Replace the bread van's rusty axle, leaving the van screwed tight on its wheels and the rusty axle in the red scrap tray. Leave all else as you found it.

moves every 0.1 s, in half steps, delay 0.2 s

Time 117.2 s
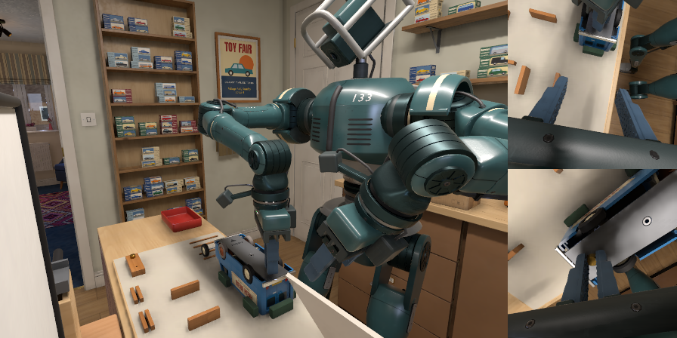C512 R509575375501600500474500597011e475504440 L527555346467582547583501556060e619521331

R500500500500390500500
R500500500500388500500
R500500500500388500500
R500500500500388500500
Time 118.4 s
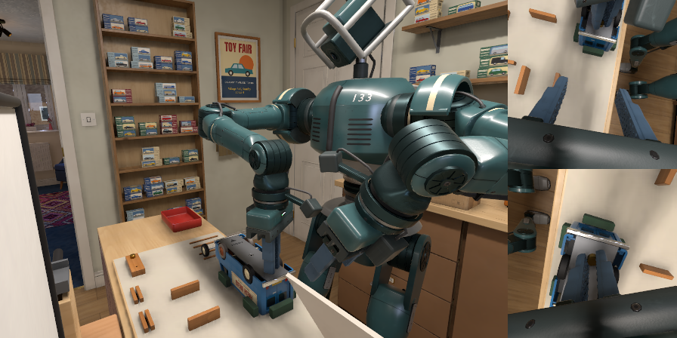C512 R509575375500600500464500407011e475506441 L527555346467582547583501556060e619521331

R498500500500388498500
R498500500500388500500
R498500500500388500500
R498500500500388500500
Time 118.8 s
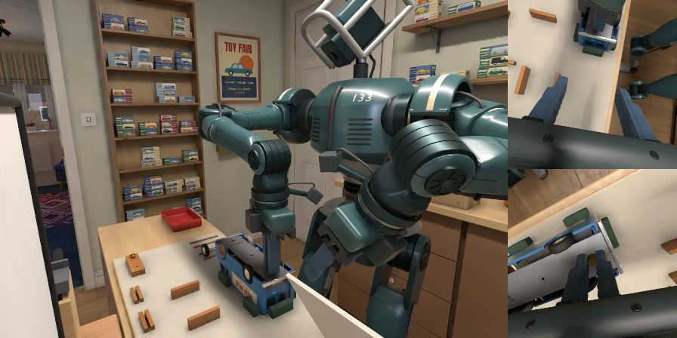C512 R509575375501600500536500407011e475507441 L527555346467582547583501556060e619521331

R498500500500390500500
R500500500498388500500
R500500500498396498500
R500500500500436498500
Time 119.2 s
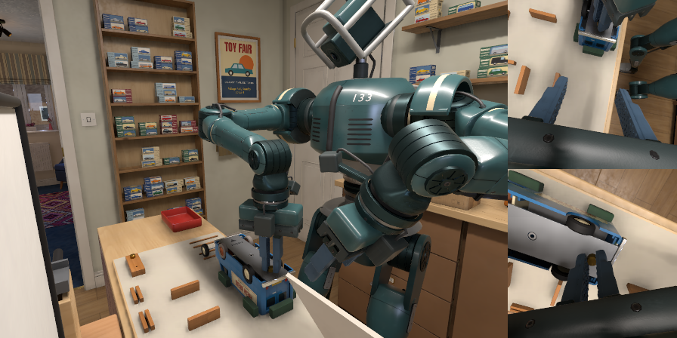C512 R509575375500600501596500474011e475507441 L527555346467582547583501556060e619521331

R500500500500476500500
hold
hold
R500500500500506500510
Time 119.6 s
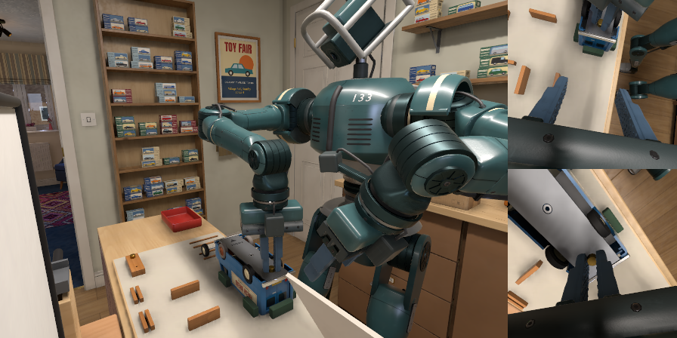C512 R509575375500600500599499513011e475507441 L527555346467582547583501556060e619521331

R500500500500518500509
R500500500500556500500
R500500500500592500500e500494500
R500500500500608500500
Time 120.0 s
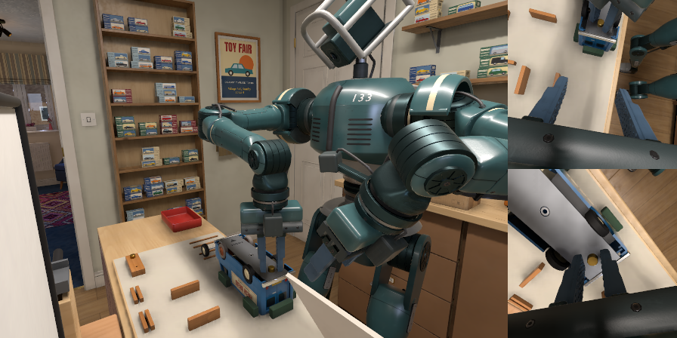C512 R509575375501600500600499502020e475507441 L527555346467582547583501556060e619521331

R500500500502610500500
R500502500502612500500
R500500500500612500500
R500500500500612500500
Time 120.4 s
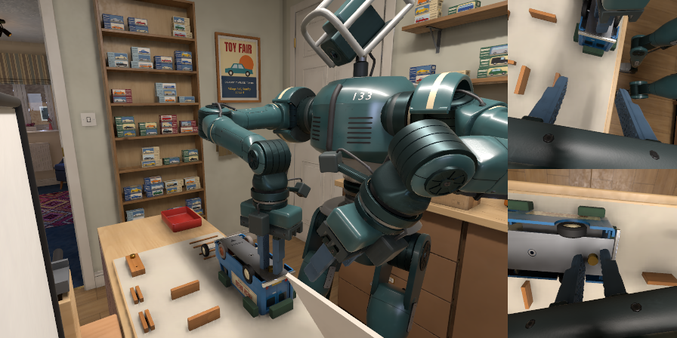C512 R509575375501600501571500430020e475506441 L527555346467582547583501556060e619520331

R500500500500612500500
R500500500500610502500e500490498
R500500500502610502500
R500498498500612500500
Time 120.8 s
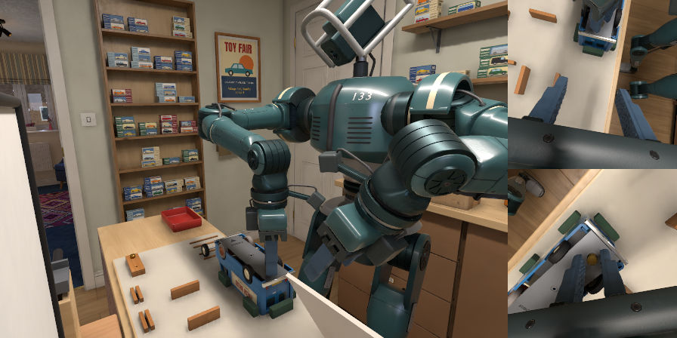C512 R509575375501600500495500400020e475507441 L527555346467582547583501556060e619520331

R500498500500612500500
R500500500500612500500
R500500500500612500500
R500500500500612500500
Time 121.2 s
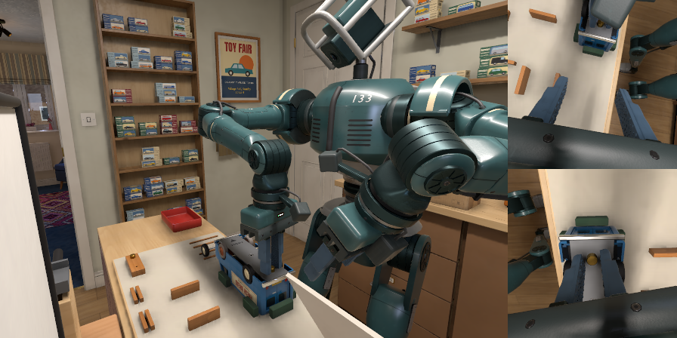C512 R508574375500600500423501437020e475505441 L527555346467582547583501556060e619521331

R500500500502612502500
R500500500502610502500
R500500500500610500500
R500500500500612500500
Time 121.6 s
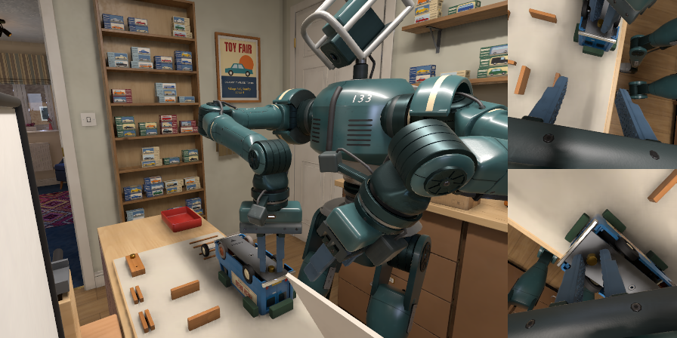C512 R509574374500600501401500516020e475505440 L527555346467582547583501556060e619521331

R500500500500612500500
R500500500502610500500
R500500500502612500500
R500500500500612502500
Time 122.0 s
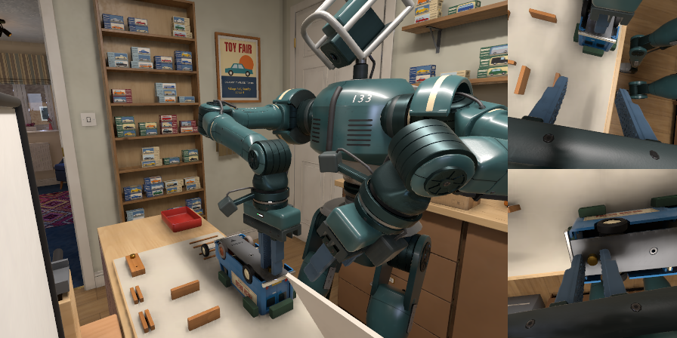C512 R509575374501600500445500584020e475505440 L527555346467582547583501556060e619521331

R502500500500612502500
R500500500500612500500
R500500500500602500480
R500500500502558500500
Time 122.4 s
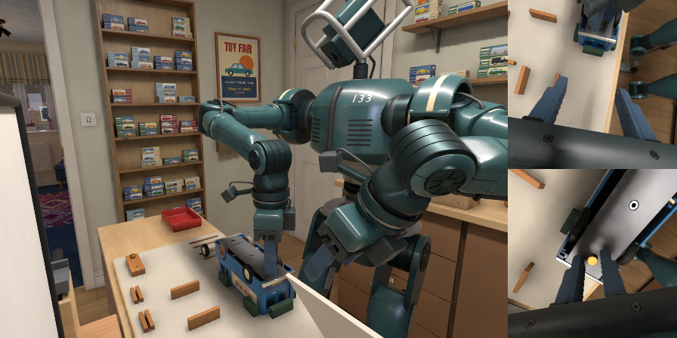C512 R509574374500600500526500597020e475504440 L527555346467582547583501556060e619521331

R500500500500506500500
R500500500500450500500
R500500500500408498500
R500500500500392498500e500500500
